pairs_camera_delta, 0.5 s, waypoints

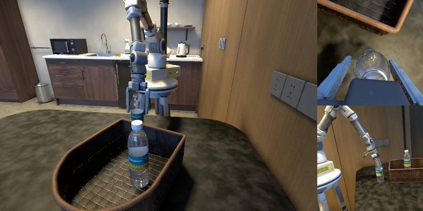R -101 26 783, -5 99 14, -98 -7 16, 80. Camera 1209, 1 -92 -38

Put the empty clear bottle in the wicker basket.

position x=-1 y=+2 z=+0 rotation rx=-0.1 ry=+0.1 rz=+0.1 grip=-24
